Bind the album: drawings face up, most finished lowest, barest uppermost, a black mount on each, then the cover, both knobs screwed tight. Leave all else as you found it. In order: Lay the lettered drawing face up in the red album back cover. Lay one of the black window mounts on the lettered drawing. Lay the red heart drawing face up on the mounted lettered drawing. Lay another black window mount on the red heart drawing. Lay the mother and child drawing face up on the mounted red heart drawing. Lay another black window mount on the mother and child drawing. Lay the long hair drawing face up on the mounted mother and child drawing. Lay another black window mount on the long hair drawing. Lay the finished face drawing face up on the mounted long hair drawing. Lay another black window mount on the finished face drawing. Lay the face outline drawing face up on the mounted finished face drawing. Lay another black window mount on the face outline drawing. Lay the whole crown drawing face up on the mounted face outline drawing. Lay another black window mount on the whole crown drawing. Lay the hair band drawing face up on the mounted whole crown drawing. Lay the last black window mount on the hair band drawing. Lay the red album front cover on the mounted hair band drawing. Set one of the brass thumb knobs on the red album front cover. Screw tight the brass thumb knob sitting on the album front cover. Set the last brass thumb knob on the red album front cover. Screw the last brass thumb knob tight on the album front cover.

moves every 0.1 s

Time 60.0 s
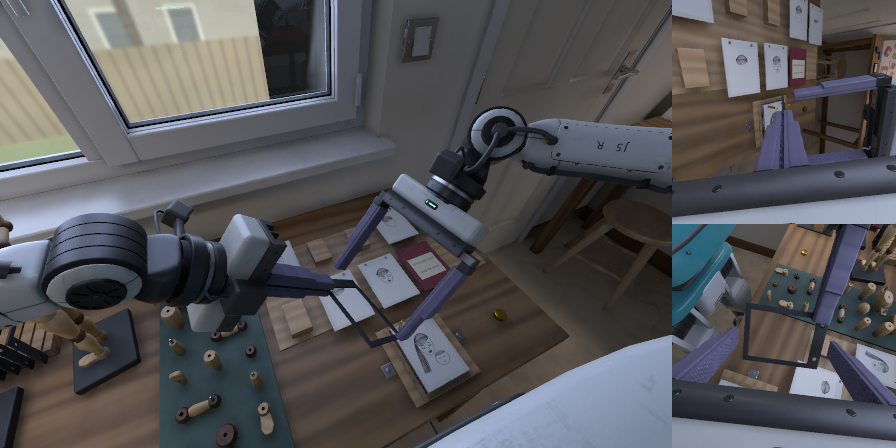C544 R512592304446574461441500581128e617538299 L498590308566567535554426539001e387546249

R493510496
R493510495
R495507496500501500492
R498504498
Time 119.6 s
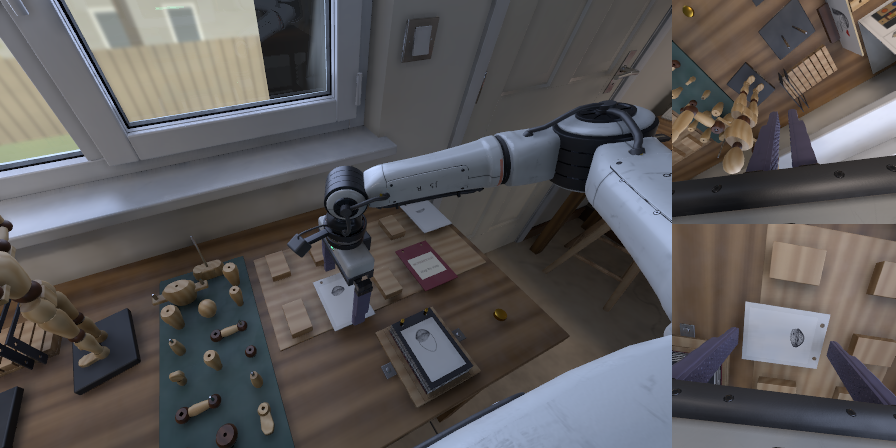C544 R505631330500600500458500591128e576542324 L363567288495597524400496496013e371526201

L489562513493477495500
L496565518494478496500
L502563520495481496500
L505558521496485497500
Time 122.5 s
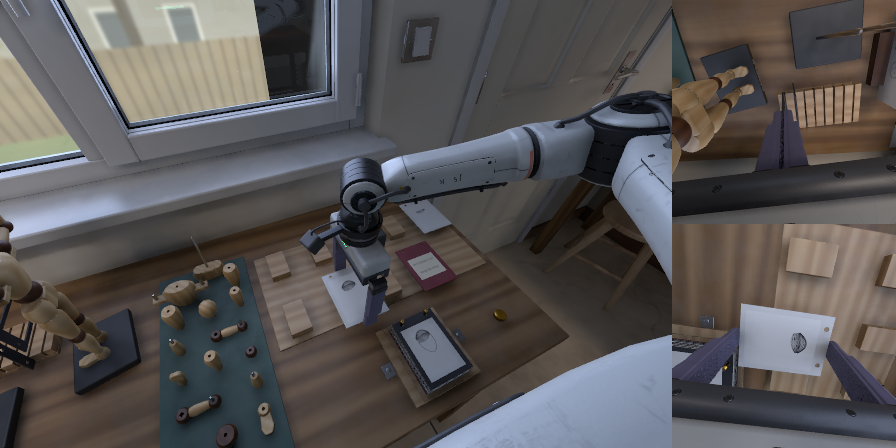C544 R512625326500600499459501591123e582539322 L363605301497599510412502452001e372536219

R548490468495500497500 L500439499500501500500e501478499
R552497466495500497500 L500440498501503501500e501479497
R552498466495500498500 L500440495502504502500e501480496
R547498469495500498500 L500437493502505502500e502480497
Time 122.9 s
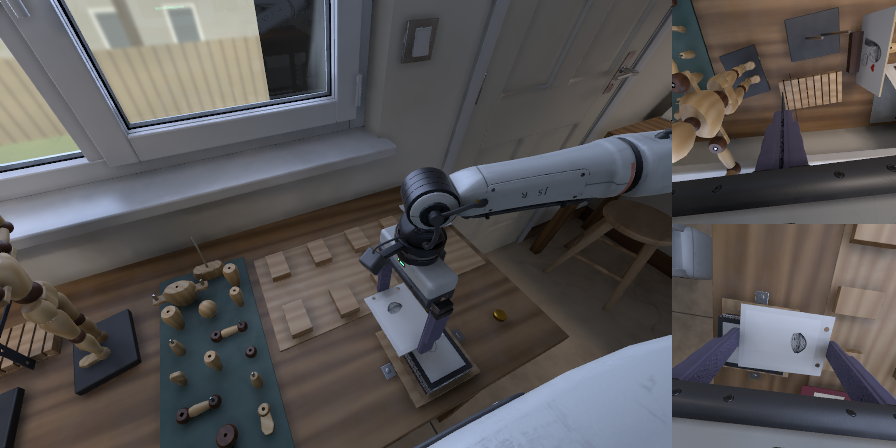C544 R534623311503600492459509591123e602537313 L362578299496599513410502456001e373527217

R539499474496500498500 L501434493502506502500e504478498
R527502482497500498500 L504432493503508503500e505475499
R517505489498500498500 L507431493503510504500
R508505495 L512436494504512504500
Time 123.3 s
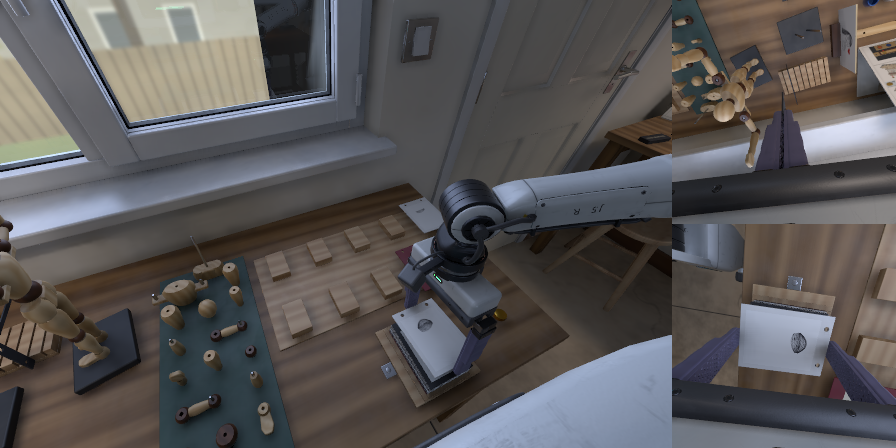C544 R545624304505599488460513591123e613538304 L365547296493598518405499469001e375516217

R502504499 L517442495504514505500
R500502500 L524445495505519506500e507478496
R500501500 L532448495506524507500e508475491
L538459496508527508500e505483489
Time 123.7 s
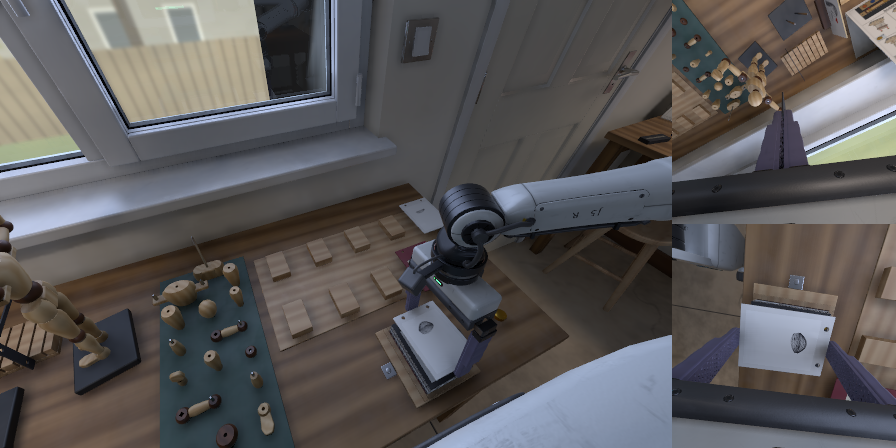C544 R545625304506599488460513591123e613538304 L377524294491595529400490500001e378507215

L541472497508528507500e501493490
L543485499508528507500e498500491
L545495499508529507500e497504491
L546503499507529507500e496507491
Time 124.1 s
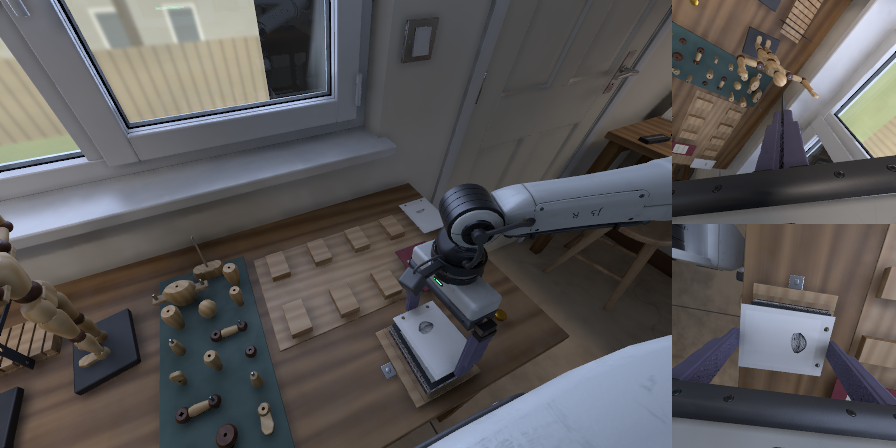C544 R545625304506599488460513591123e613538304 L396518293495590544411476539001e377506210

L546510500508529506500
L546518501508529506500
L545525501508529507500
L545533501508528507500
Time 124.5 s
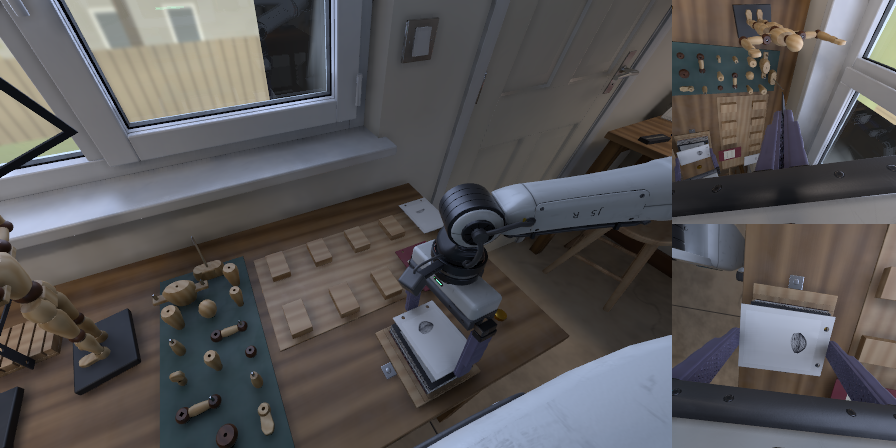C544 R545625304506599488460513591123e613538304 L416527293507584554439461569001e375512207

L543540503508526506500
L540548505508524506500
L537555507507523506500
L532558508506520505500
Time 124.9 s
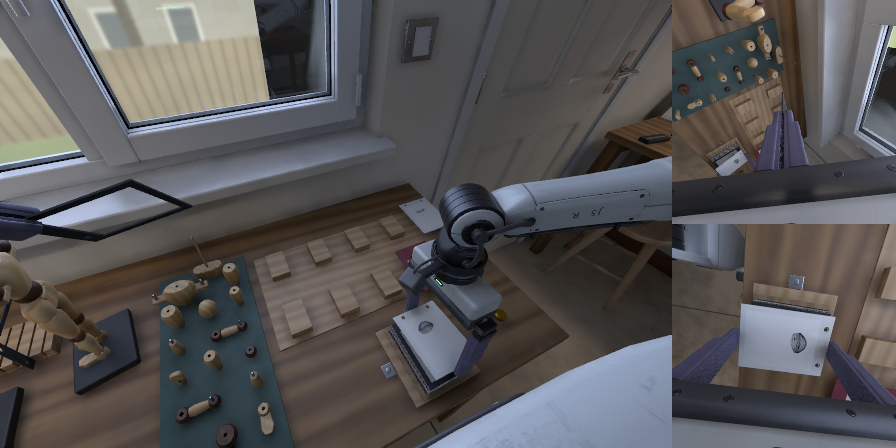C544 R545625304506599488460513591123e613538304 L433549296519579558471448580001e372521205

L526555508505516504500
L518541506504511503500
L510526505503507501500
L504513502
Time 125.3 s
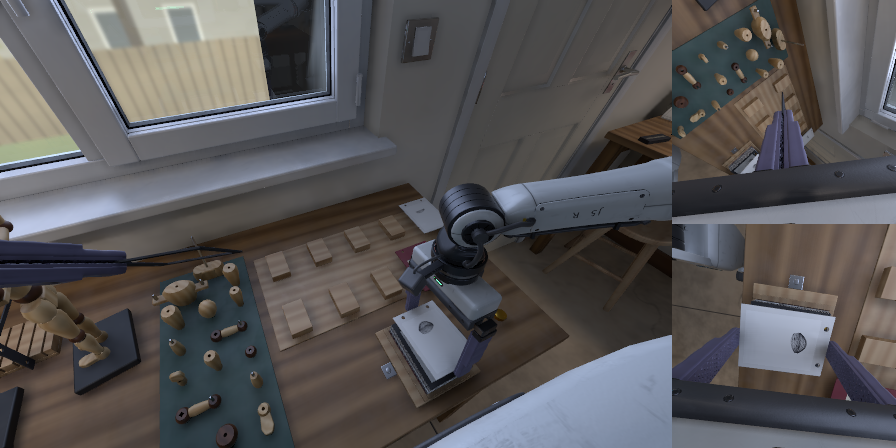C544 R545625304506599488460513591123e613538304 L440564298525576559485443580001e371528206

hold
hold
hold
R500502500 L500500501500500501500
R501503500
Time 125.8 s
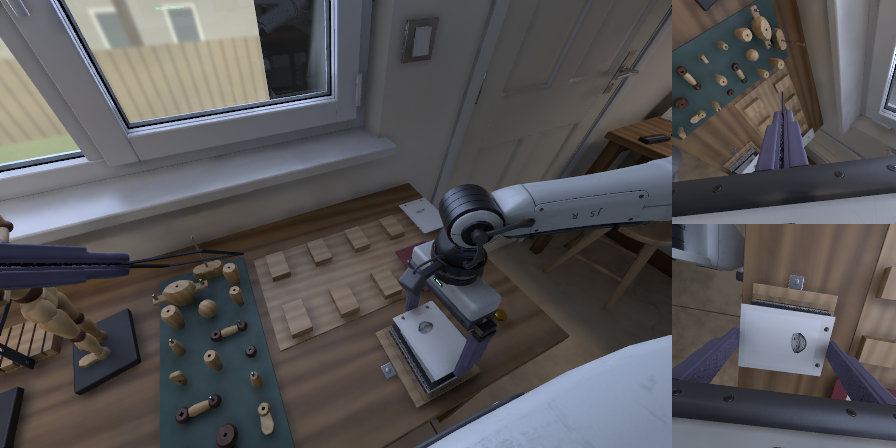C544 R545625304506599488460513591123e613538304 L440565298525577559486442580001e371529206

R501506500
R500509500
R500507500
R500504500
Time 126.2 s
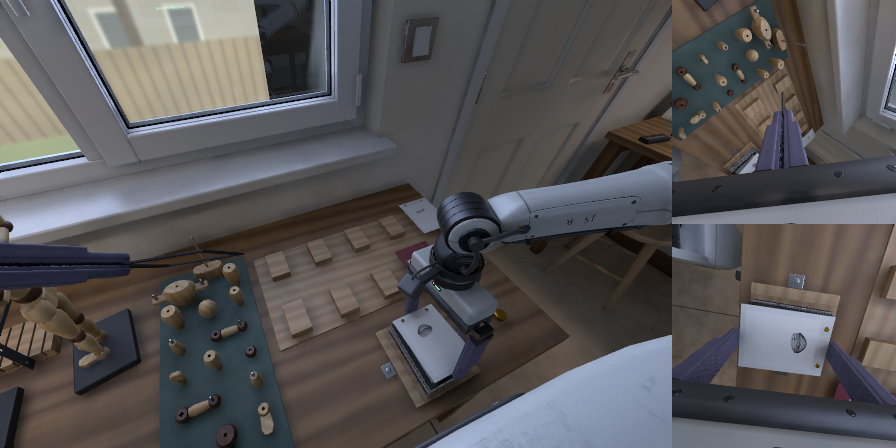C544 R545628304506599488460513591123e613539304 L440565298525577559486442580001e371528207

R500502500
R500502499
R500502499
hold
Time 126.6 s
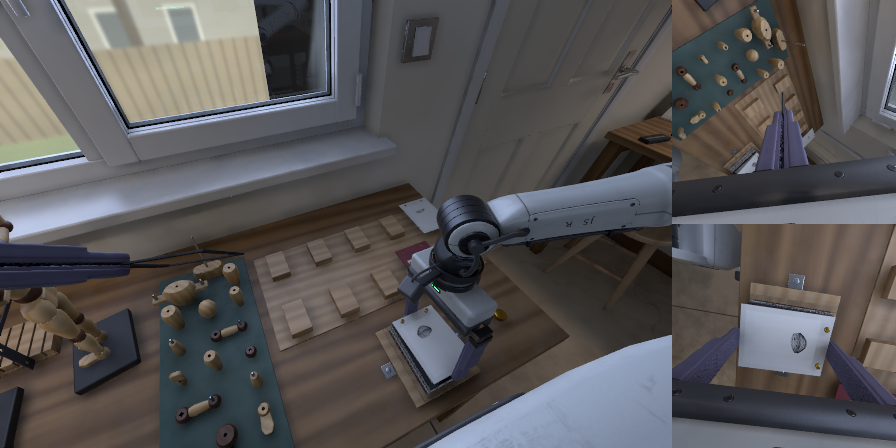C544 R545629304505599488460513591123e613540304 L440565298525577559485442580001e371528207

hold
hold
R501504500504500502500
R501508500507500503500
R500508500508500504500
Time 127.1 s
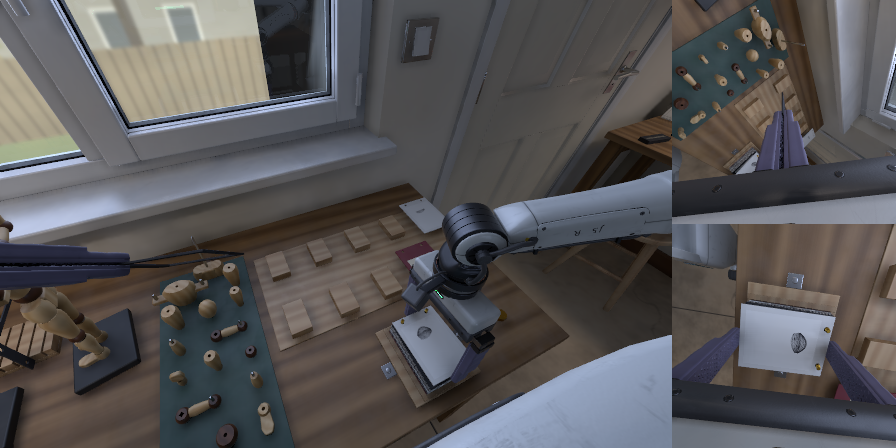C544 R545630304504600492459508591123e615540302 L440565298525577559485442580001e371528207

R500506500506500503510
R500504500503500501500
R500501500501500500500
hold
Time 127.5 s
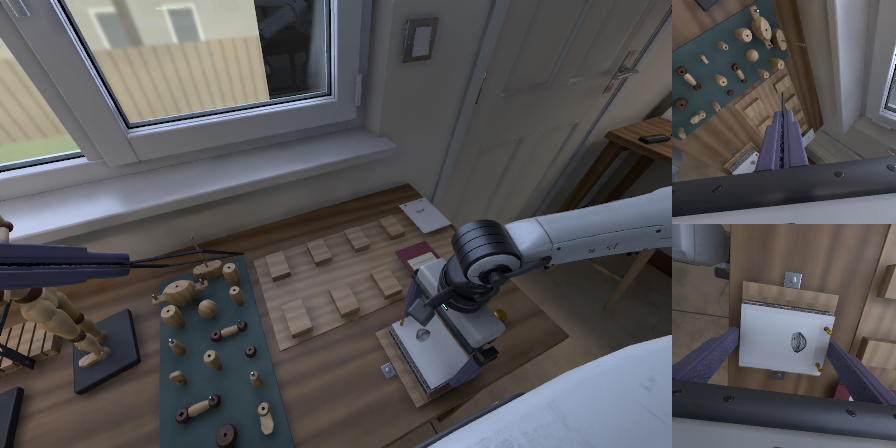C544 R545632304500600500459500591128e616541300 L440565298525577559485442580001e371528207

R499499501 L501500500
R498492501499500501500 L505503501501503500500
R495482501498499503500 L513507503502507500500e500501504
R487464501495497509500 L527514505504514501500e501502512
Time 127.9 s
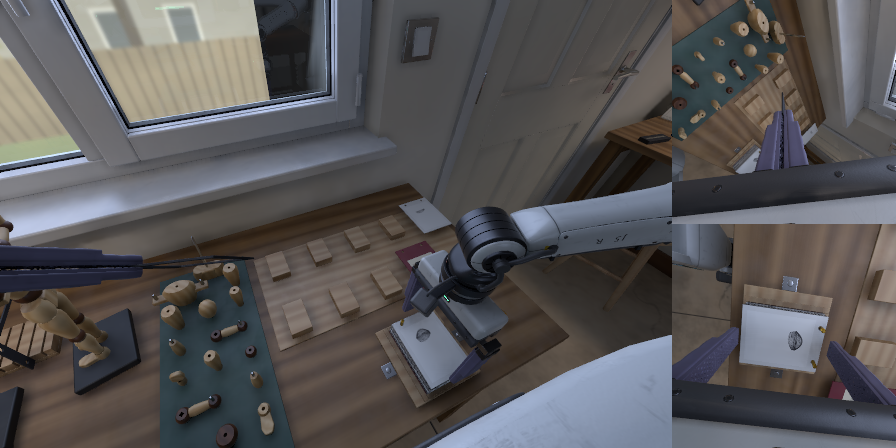C544 R544627304497600498458501591128e617540299 L444567299529575559492441580001e371529208

R478449502492495515500 L541520508507521502500
R471449504489494519500 L549523509508524503500
R467455504487494521500 L552524509508525503500
R466459504487494522500 L553524510508525502500
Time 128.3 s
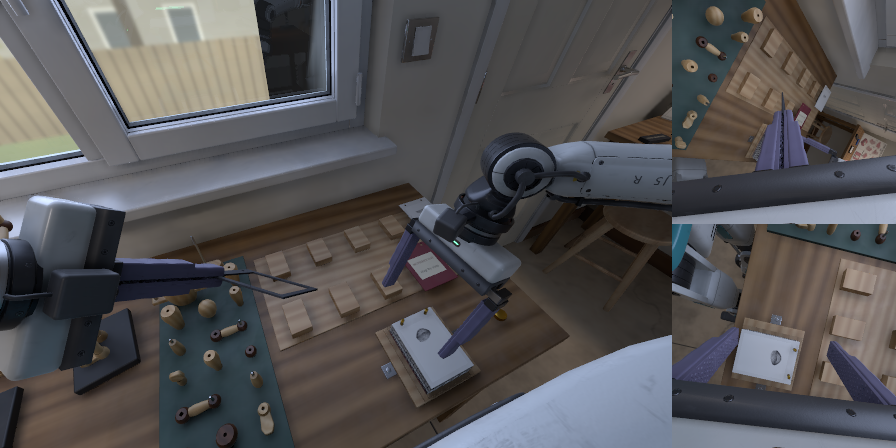C544 R531605306470593480450502587128e622537294 L466577303546571553522432570001e373532221

R465461504488493523500 L554523510508526502500e515513543
R466468502489494521500 L555522509508525502500e519511546
R468476499490495517500 L554522509507524502500
R474486495493497511500e491498510 L546519507507521502500
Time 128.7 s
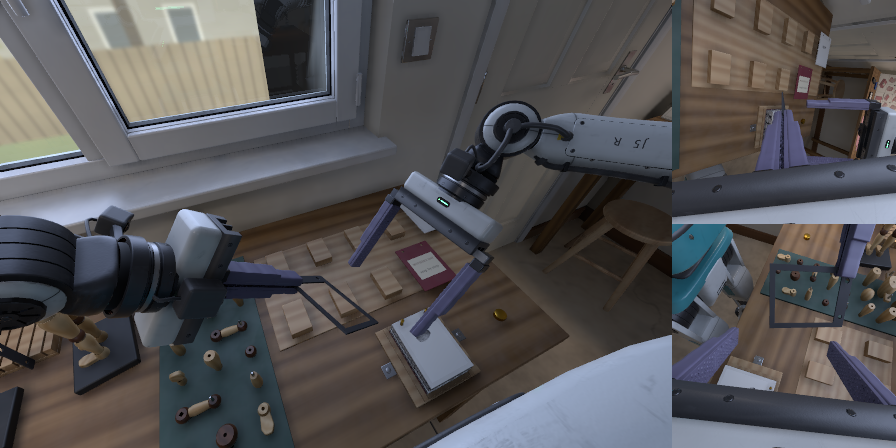C544 R517593306448577463442501582128e619536297 L489587307562568540547427549001e381538240

R481495494496499506500e494496507 L536514506506516501500
R489500495499500503500e495499505 L523509503503510501500
R495501497 L512504501502505501500
L504501501501502500500
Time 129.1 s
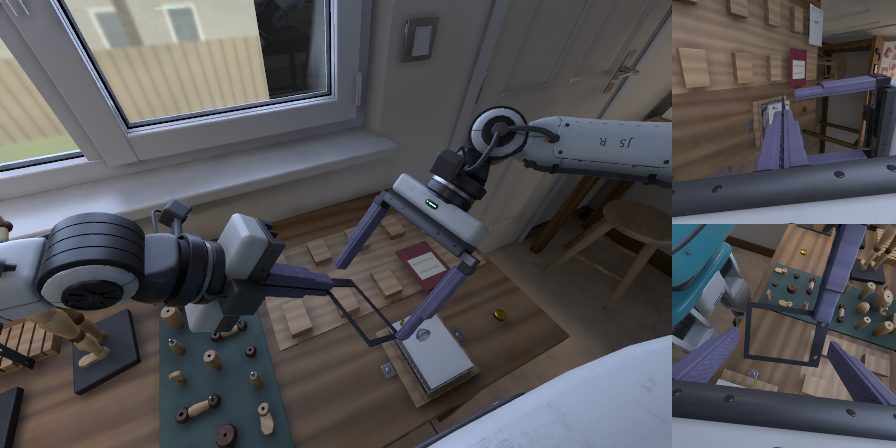C544 R512592304446574461442500581128e617536299 L498590308566567535555426539001e387541249

hold
hold
R496505498
R492510496
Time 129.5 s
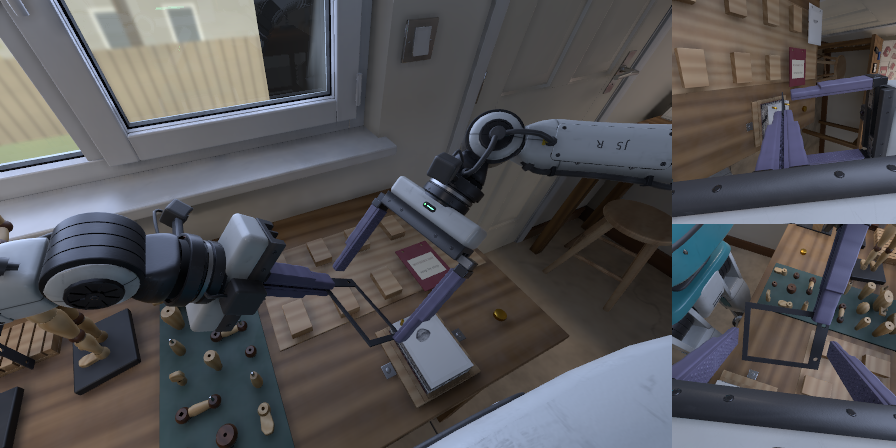C544 R511594303446574461442500581128e617536300 L498590308566566535554426539001e387541249

R492510495
R495507496500500500492
hold
R499501499
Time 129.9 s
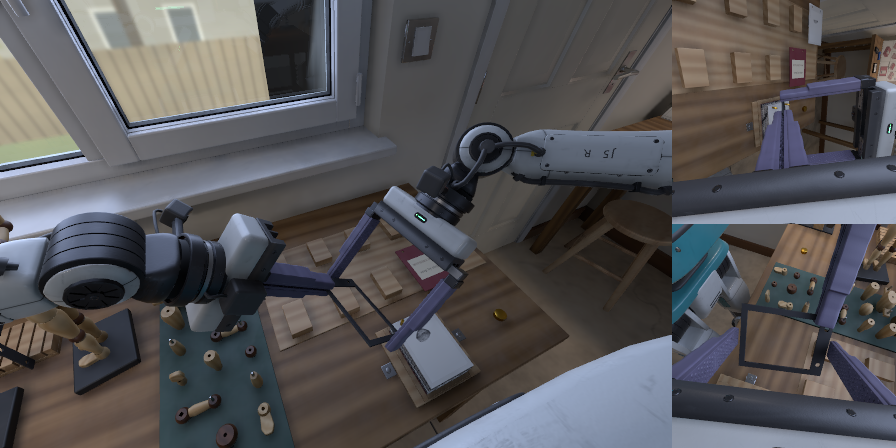C544 R509596302446574461442500581128e616536301 L498590308566566535554426539001e387541249

hold
hold
hold
R500500500499500500496 L500500500500500500528
hold
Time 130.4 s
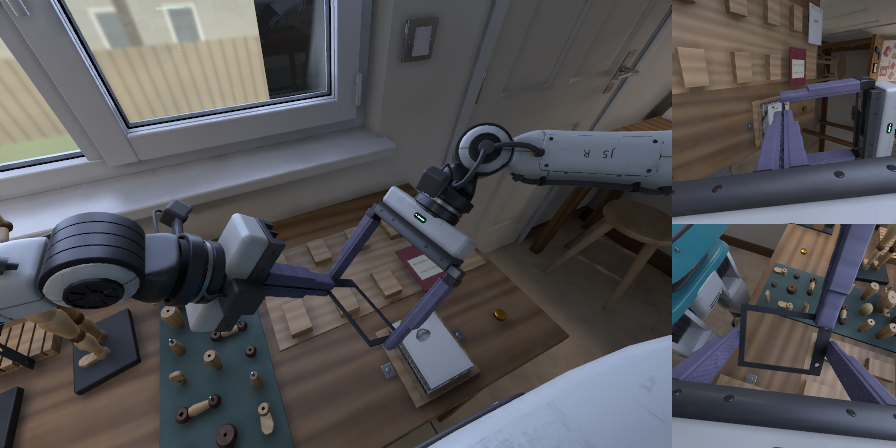C544 R509596302446574461442500581123e615536301 L498590308566566535554426539001e387541249

R500500500500500500500
hold
hold
hold
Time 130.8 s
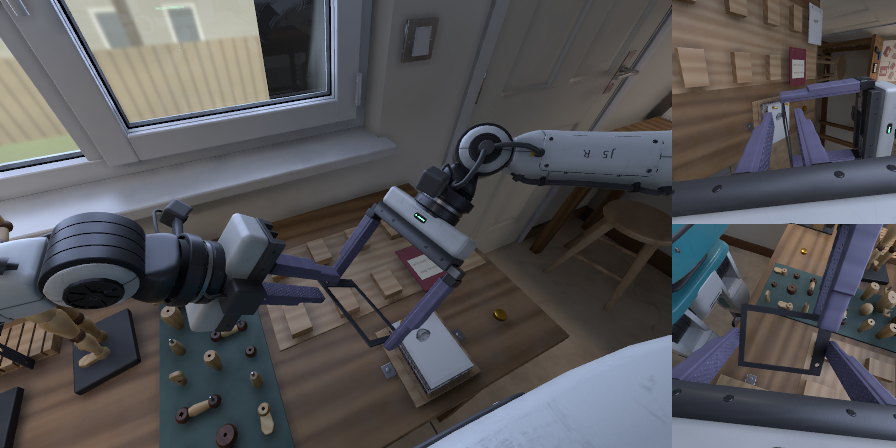C544 R509596302446574461442500581123e615536301 L498590308566566535554426539029e387541249

R502501501 L499499500
R510509503501501497500 L494495498500499500500
R521519506503502492500 L486490495499497500500
R534528505506503483500 L470482492497491499500
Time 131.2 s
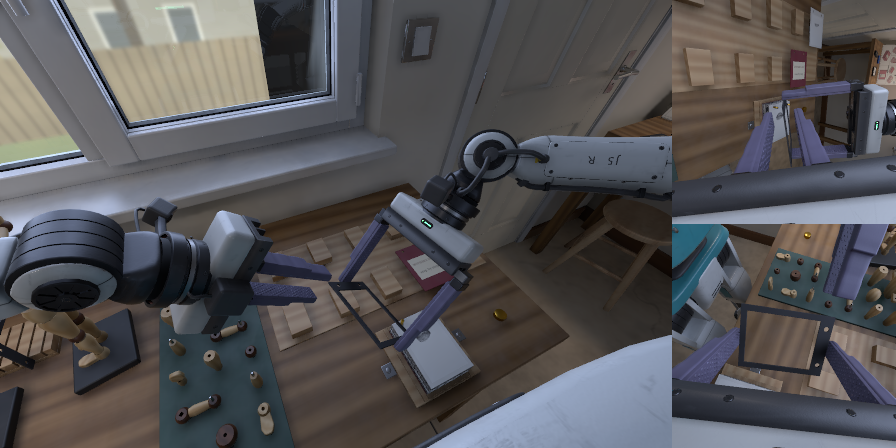C544 R516602304451580464444503583123e617537300 L493587307565567536553426542029e385540247

R543534503509504476500 L455477491495484498500
R546534501510505472500 L447478490494478498500
R545531500510506472500 L446480492492475498500
R541527500510505474500 L447481493491474497500e485484456
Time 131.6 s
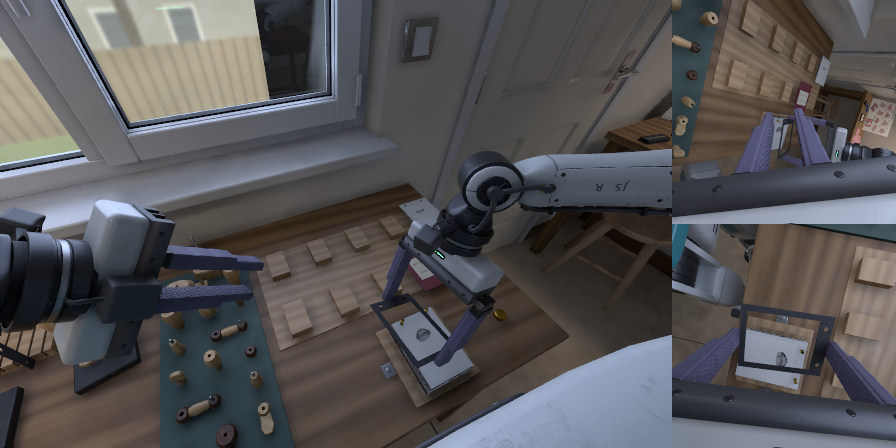C544 R535616304485597480454511588123e618537299 L471577303553569550532430564029e375535228

R535523500508504477500e489498512 L448481493491474497500
R525518500506503484500e489497511 L449480493492473498500
R515514500504501491500 L451480493492474498500
R507510500501500496500 L457482494492476498500
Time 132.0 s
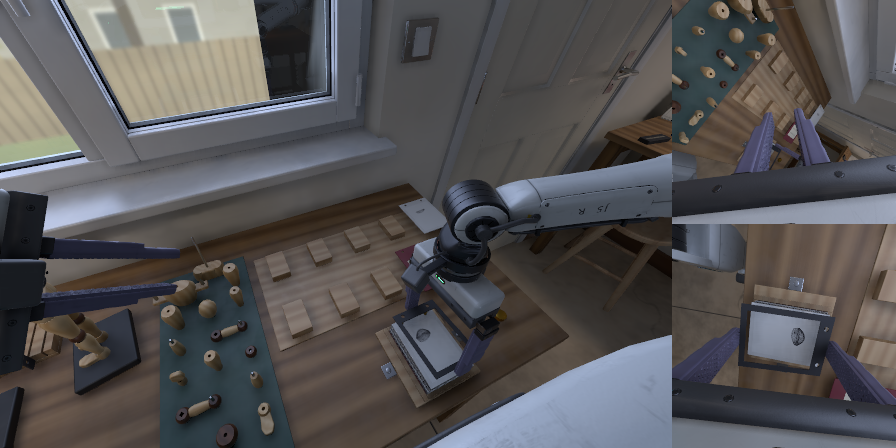C544 R545624304505599488459513590123e614537303 L449569300534574559501437578029e371529211

R502505500 L464485495493479498500
R500502500 L476489497495486499500
L487494499497493500500
L495498500499497500500
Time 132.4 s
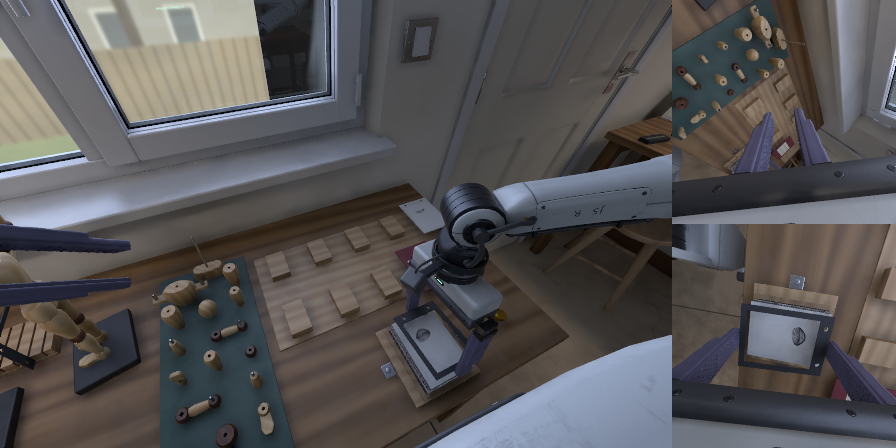C544 R545625304505599488459513590123e613537304 L440565298525577559486443581029e371527206

hold
hold
R500502500
R500504500
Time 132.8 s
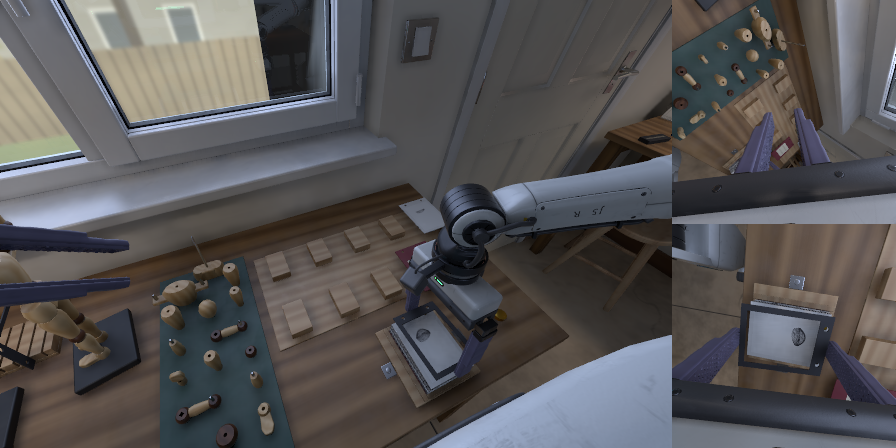C544 R545625304505599488459513590123e613537304 L440565298525577559485442580029e371527206

R500507501
R500508501
R500506500
R500504500
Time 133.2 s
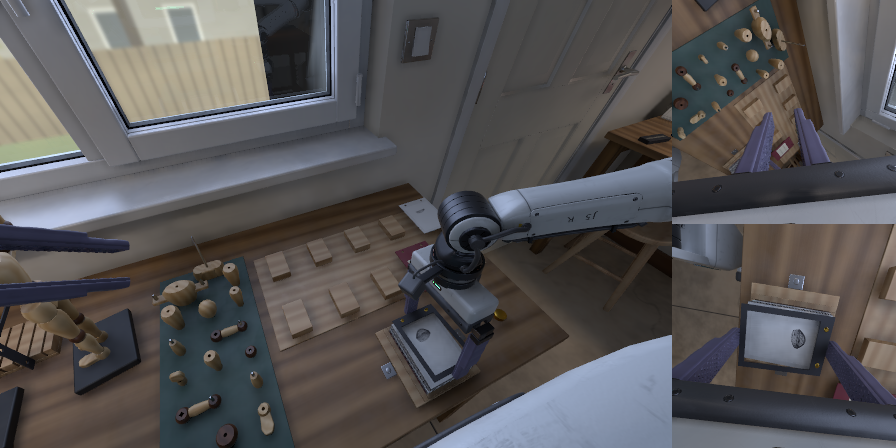C544 R545628304505599488459513590123e613538304 L440565298525577559485442580029e371527206

R501503499
R501503499
hold
R500500499500500499500
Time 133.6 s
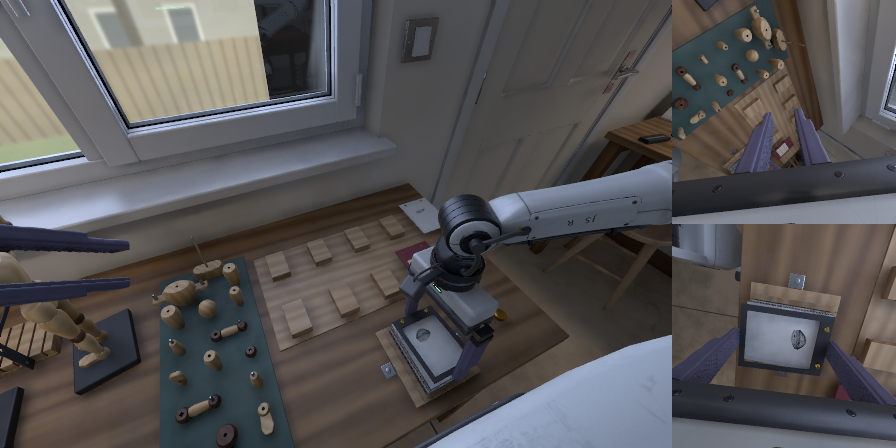C544 R545629304505599488459513590123e613539304 L440565298525577559485442580029e371527206

hold
R500500500500500500500
hold
hold
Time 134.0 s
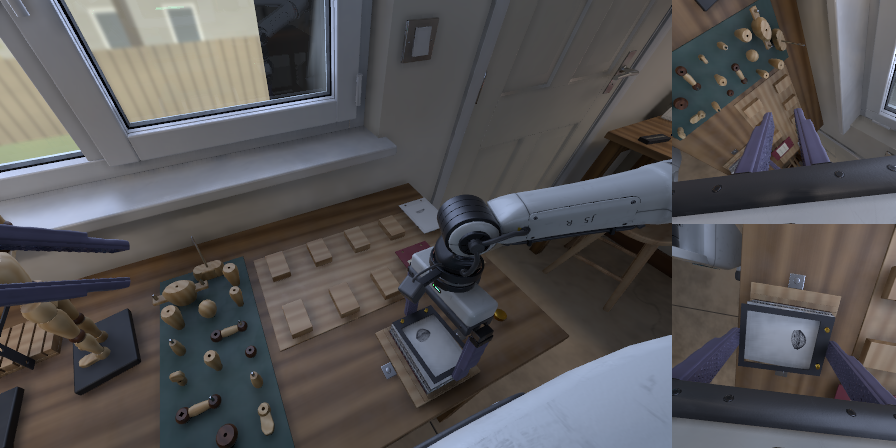C544 R545629304505599488459513590123e613539304 L440565298525577559485442580029e371527206

R500503500504500502500
R500506500508500503500
R500507500508500503500
R499506500506500503510
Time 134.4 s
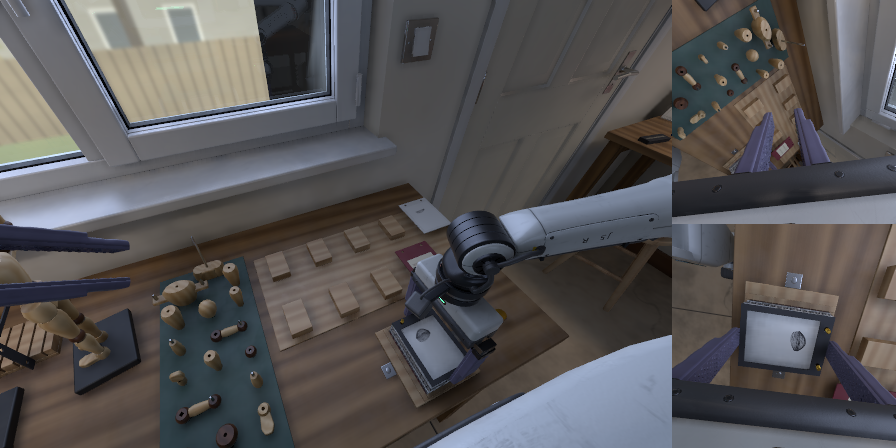C544 R545631304502600497459504591123e615540302 L440565298525577559485442580029e371527206

R500503500504500502500
hold
hold
hold
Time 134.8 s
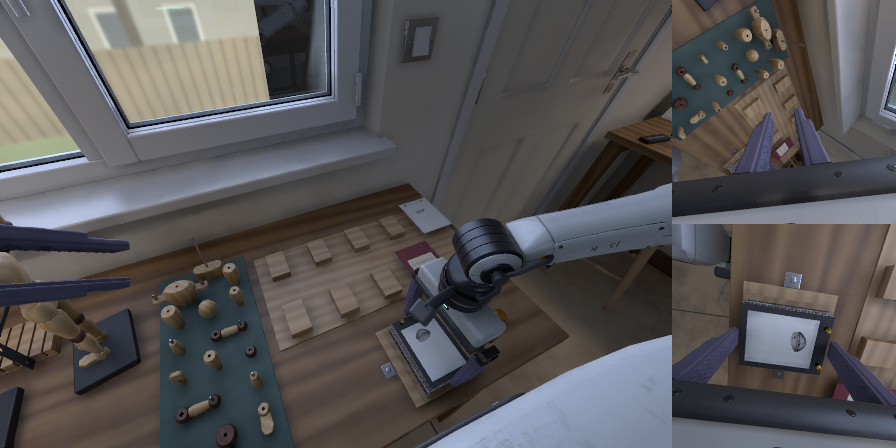C544 R545632304500600500459500591128e616540301 L440565298525577559485442580029e371527206

hold
R500499501 L499500500500500500484
R501492505 L495502500499497499500
R503485513 L489501500498493498500
R507485530 L481481499496486497500
